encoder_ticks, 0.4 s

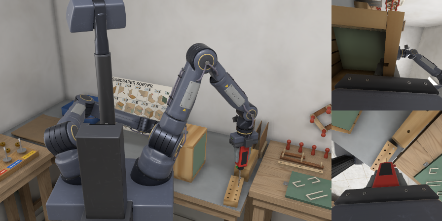R joints 17 7 -57 116 -1 41 -92, 158 -525 185, -1 -1 -100, 35 -94 0, 42. L joints 1 93 48 82 31 39 -38, 341 -287 193, -42 -91 0, 0 0 100, 15. Torso joints 582. Base. Camera -1112 -225 1019, 90 2 -43, 2 -100 0
2240,2125,1399,3368,2033,2514,996,42,2061,3108,2590,2981,2402,2488,1616,15,582,0,0,2048

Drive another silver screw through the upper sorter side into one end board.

2204,2082,1392,3364,1969,2547,1057,32,2062,3109,2591,2982,2403,2489,1616,0,581,0,0,2048
